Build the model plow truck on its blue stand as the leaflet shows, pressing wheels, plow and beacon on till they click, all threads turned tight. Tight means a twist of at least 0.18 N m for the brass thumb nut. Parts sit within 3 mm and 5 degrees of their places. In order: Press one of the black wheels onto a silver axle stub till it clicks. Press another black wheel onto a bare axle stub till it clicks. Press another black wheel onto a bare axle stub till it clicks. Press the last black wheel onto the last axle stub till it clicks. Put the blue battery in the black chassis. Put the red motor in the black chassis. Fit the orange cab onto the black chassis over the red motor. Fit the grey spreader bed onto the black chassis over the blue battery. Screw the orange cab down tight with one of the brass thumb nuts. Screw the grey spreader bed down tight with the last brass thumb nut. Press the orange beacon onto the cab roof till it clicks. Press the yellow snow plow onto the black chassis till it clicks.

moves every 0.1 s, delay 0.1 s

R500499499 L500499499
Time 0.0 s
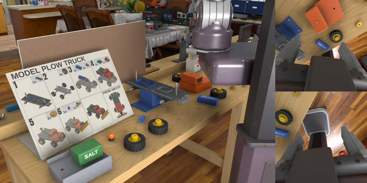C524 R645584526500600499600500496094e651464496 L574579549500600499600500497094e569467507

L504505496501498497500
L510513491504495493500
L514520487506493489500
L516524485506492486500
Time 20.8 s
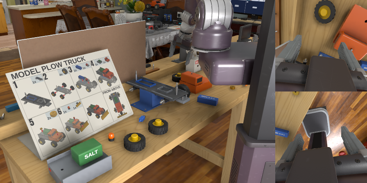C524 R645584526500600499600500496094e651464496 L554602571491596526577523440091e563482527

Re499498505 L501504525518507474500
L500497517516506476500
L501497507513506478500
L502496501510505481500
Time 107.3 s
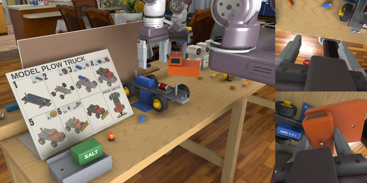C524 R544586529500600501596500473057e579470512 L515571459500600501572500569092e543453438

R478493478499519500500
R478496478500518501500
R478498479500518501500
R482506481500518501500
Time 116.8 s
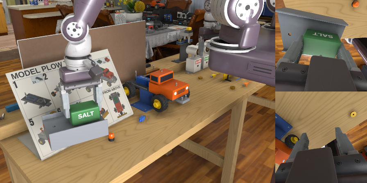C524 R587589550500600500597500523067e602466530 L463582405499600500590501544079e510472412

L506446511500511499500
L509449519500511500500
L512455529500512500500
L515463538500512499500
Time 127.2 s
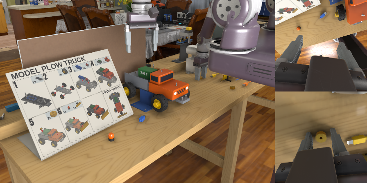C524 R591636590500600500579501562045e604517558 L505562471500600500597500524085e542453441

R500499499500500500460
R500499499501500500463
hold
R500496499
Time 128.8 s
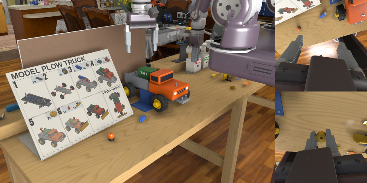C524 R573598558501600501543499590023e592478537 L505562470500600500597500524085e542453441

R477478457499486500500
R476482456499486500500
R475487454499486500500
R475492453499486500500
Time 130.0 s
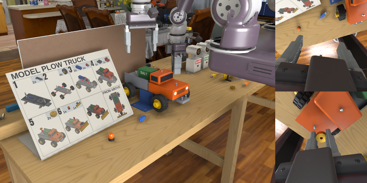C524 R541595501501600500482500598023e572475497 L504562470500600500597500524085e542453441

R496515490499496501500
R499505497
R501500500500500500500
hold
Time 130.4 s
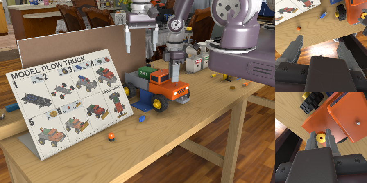C524 R539601497501600500477501597023e568480494 L504562470500600500597500524085e542453441

hold
hold
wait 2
R502499501
hold
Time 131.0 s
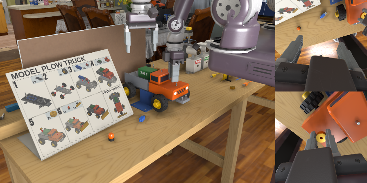C524 R539601497501600500477501597023e568480494 L504562470500600500597500524085e542453441

hold
hold
R507502501501500501500
R513505502
R510505501
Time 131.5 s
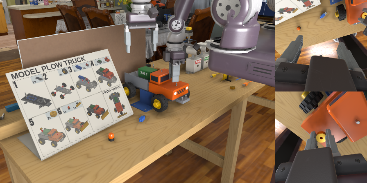C524 R540601498501600500477500597023e569480494 L504562470500600500597500524085e542453441

R505504500
R502503500500499500500
R501503500
R501503500
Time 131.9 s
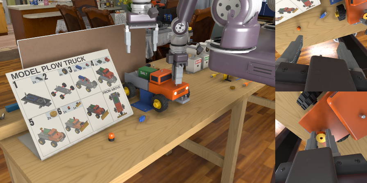C524 R542604498501600501476500597023e568482494 L504562470500600500597500524085e542453441

R501503500
R501502500
hold
hold
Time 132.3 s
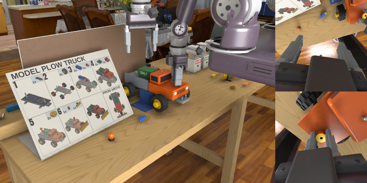C524 R542605498501600501476500597023e568483495 L504562470500600500597500524085e542453441

hold
R501501500
R501502500
R501503500
R501502500500504500500
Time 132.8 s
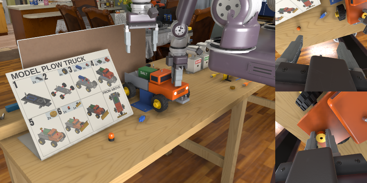C524 R542606498501600500476500597023e567483495 L504562470500600500597500524085e542453441

R501502500500523500500
R501502500500542501500
R501502500500551501500
R501501499500553500500
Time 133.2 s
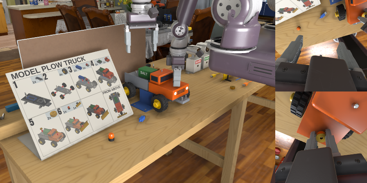C524 R542606498500600501528499596023e567484495 L505562470500600500597500524085e542453441

R500501499500554500500
R500501499500553501500
R500501499500553501500
R500501499500554501500
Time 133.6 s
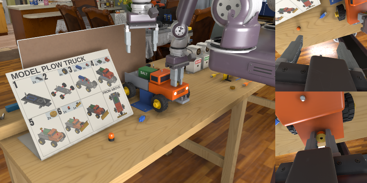C524 R542606498501600501584499555023e567484494 L505562470500600500597500524085e542453441

R500501499500554501500
R499501499500553501500
R499501499500553501500
R499501500500553501500
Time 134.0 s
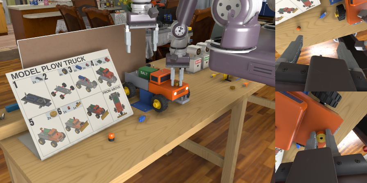C524 R542606498501600500597499477023e568484494 L505562470500600500597500524085e542453441

R499501500500554501500
R498501500501554501500
R498501500501553501500
R498501501500549501500
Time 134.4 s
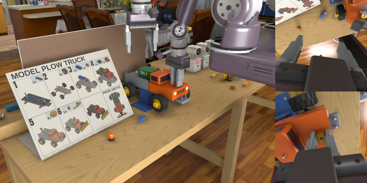C524 R542606498501600500551500414023e568484494 L505562470500600500597500524085e542453441

R498501501500531501500
R498501501501511501500
hold
hold
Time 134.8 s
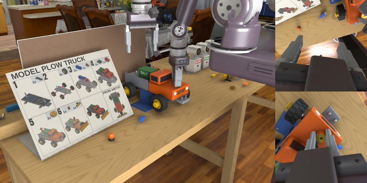C524 R542606498501600500516500401023e568484495 L505562470500600500597500524085e542453441

R498501501501501501512
hold
hold
hold
R502499499500496500500
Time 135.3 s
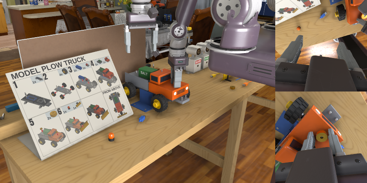C524 R541607498501600501515501401035e568485494 L504562470500600500597500524085e542453441

R502499499500478500500
R502499500500459500500
R502499500500451500500
R501499500500449500500
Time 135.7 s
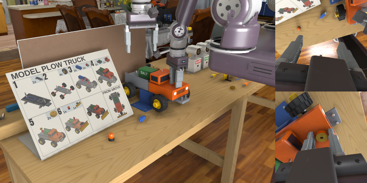C524 R542607498501600501547501411035e568484494 L505562470500600500597500524085e542453441

R501500499500449500500
R502500499500449500500
R502499500500449499500
R502499500500449499500
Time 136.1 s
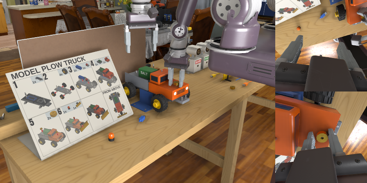C524 R542607498500600501598500479035e568484494 L504562470500600500597500524085e542453441

R502499500500449500500
R502499500500449500500
R502499501500449500500
R502499501500448500500
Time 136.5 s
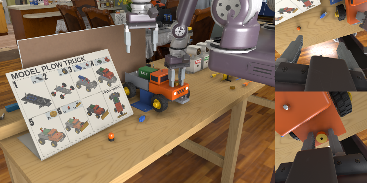C524 R542607498500600501589499546035e568484494 L504562470500600500597500524085e542453441

R502499500500448500500
R501500500501449500500
R501500500501449500500
R501499500500449499500e496499501 Le500501500
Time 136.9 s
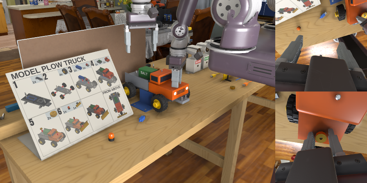C524 R542607498500600501530499595035e568484494 L504562470500600500597500524085e542453441

R501499501500449499500
R501500501500449500500
R501500501500449500500
R502499500501449500500
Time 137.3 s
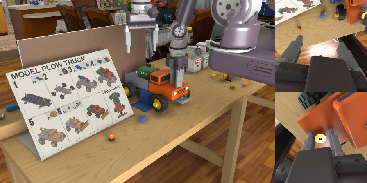C524 R542607498500600500454500589035e567484495 L504562470500600500597500524085e542454441

R501499500501449500500
R501499500500448500500
R501499500500449500500
R501499500500449500500
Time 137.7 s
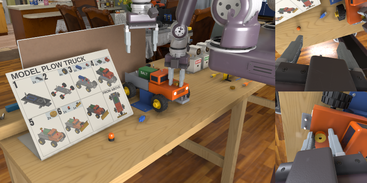C524 R542607498500600501405500530035e567484495 L504562470500600500597500524085e542454441

R501499500500449500500
R501499500501449500500
R500499500501449500500
R500499499500452500500
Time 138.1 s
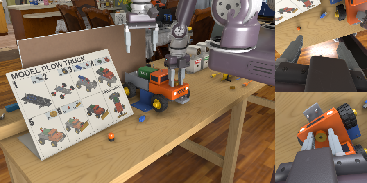C524 R542607498500600501411501454035e567484495 L504562470500600500597500524085e542454441

R501500499500471500500
R502500500500490500500
hold
hold
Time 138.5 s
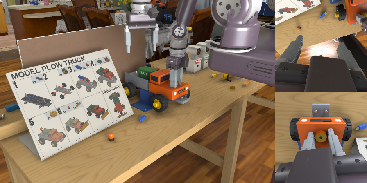C524 R542607498500600501441501419035e567484495 L504562470500600500597500524085e542454441

R501499500500501500465
hold
hold
hold
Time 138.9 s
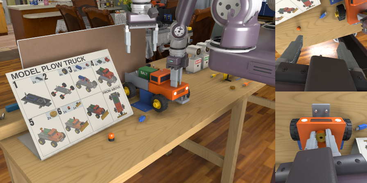C524 R542607498500600501441501419023e567484495 L504562470500600500597500524085e542454441

R501499500500503500500
R501499500500522500500
R502499500500542501500
R502499500500549501500
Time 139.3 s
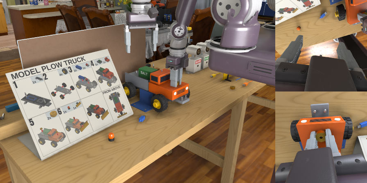C524 R542607498500600501424501435023e567484495 L504562470500600500597500524085e542454441

R501499500500550500500
R501499499500551501500
R501499499500552501500
R501499499500551501500
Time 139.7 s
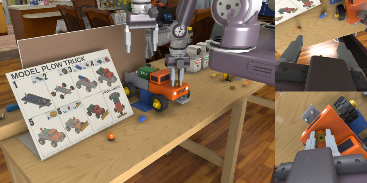C524 R542607498501600501400501507023e567484495 L505562470500600500597500524085e542454441

R500499499500551501500
R500499499500551501500
R499499499500551501500
R499499500500552502500
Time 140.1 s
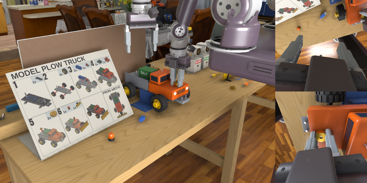C524 R543607498501600501427500569023e567484495 L505562470500600500597500524085e542454441

R499499500500552502500
R498499500500551501500
R498499500500551501500
R498499500501551501500
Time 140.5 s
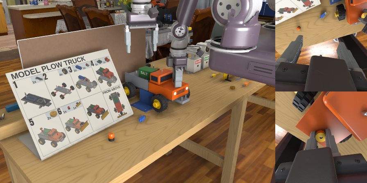C524 R543607498501600500497500600023e568484495 L505562470500600500597500524085e542454441

R498499501501551501500
R498499501501551501500
R498499501501552501500
R498499502501552501500
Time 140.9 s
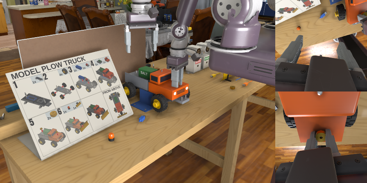C524 R543607497501600500569499573023e568484494 L505562470500600500597500524085e542454441

R498499502501551501500
R499499502501551501500
R499499502501551501500
R499499502501551501500
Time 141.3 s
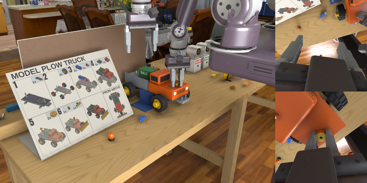C524 R542607497501600500600499503023e568485494 L505562470500600500597500524085e542454441

R499498502501551501500
R500498502501551501500
R500498502501552501500
R501498502501552501500
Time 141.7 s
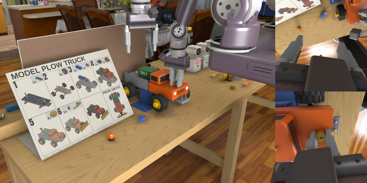C524 R542607497501600500573499432023e568485494 L504562470500600500597500524085e542454441

R501498502501548501500
R501498501501529501500
R501498501501510501500
hold
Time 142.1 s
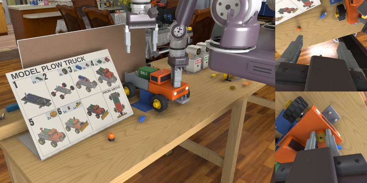C524 R541607498501600500517500401023e568485495 L504562470500600500597500524085e542454441

hold
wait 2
R501498500501500500512
hold
hold
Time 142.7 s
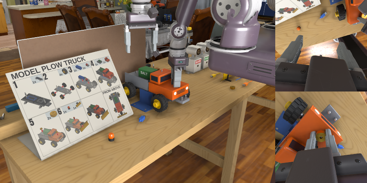C524 R541607498501600500515500401028e568485494 L504562470500600500597500524085e542454441

hold
R502500500500488500500
R502500500500467500500
R502499500500453500500
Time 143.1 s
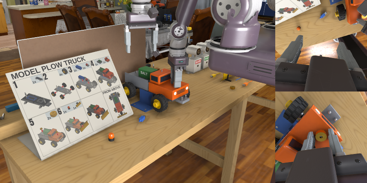C524 R542607498501600501529500404035e568485494 L504562470500600500597500524085e542454441

R502499500500449500500
R501499500500449500500
R502499499500449500500
R502499499500449500500
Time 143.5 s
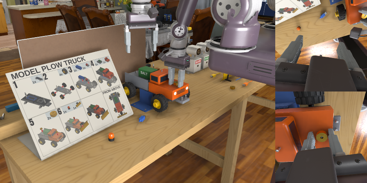C524 R542607498500600501588500452035e568484494 L504562470500600500597500524085e542454441

R502500500500449500500
R502500500500449499500
R502499500501449499500
R501499500500449500500
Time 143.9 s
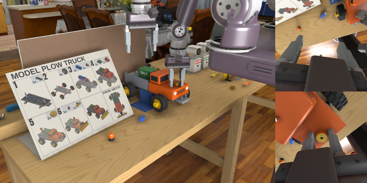C524 R542607498501600500598499518035e568485494 L504562470500600500597500524085e542454441

R502499500500449500500
R502499501500449500500
R502499501500449500500
R501499501500449500500
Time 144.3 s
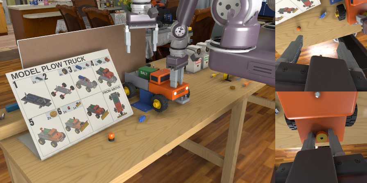C524 R542607498500600501556499583035e568484494 L504562470500600500597500524085e542454441

R501499500501449500500
R501500500501449500500
R501500500500448499500
R501499501500449499500
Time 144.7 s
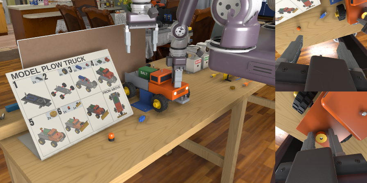C524 R542607498500600501482499598035e568484494 L504562470500600500597500524085e542454441

R501499501500449500500
R501499500500449500500
R501499500501449500500
R501499500501449500500
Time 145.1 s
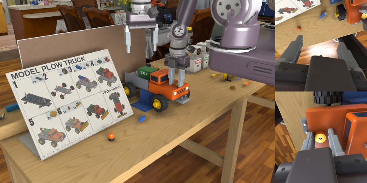C524 R542607498501600500418500557035e568484495 L504562470500600500597500524085e542454441

R501499500500448500500
R501499500500449500500
R501500500500449500500
R501499500500449500500
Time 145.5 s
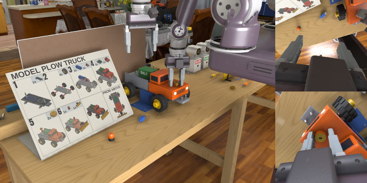C524 R542607498500600501402500481035e568484495 L504562470500600500597500524085e542454441

R501499500500449500500
R501499499500461500500
R501499499500481500500
hold
